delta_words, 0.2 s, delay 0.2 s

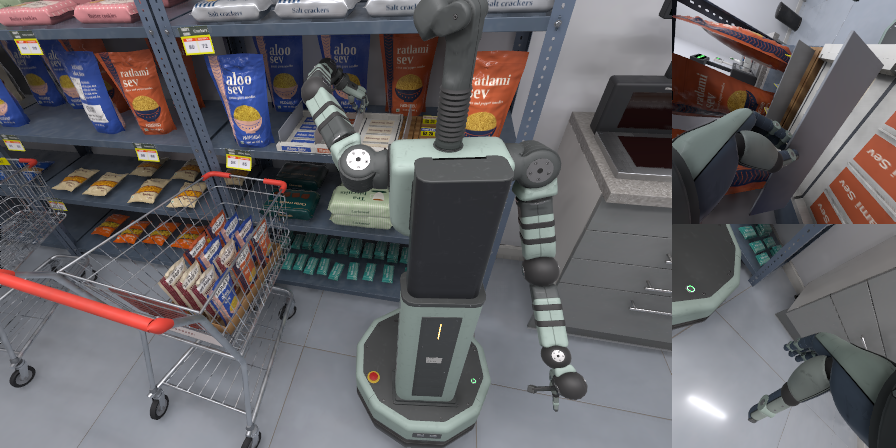R 562 1149 469, 11 97 -20, 37 15 92, 81, tips 13 -10 103, 18 89 104, 3 90 105, -11 90 102. L 43 616 1344, 13 96 23, -96 6 28, 0, tips 12 -32 104, 19 -44 105, 4 -43 105, -8 -37 46. Base. Camera 1631, -5 67 74, 100 8 0

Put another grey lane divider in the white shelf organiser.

R right 0 tipaway 0 L down 5 near 2 cw 2t500490496i499504499m500506497r500500500
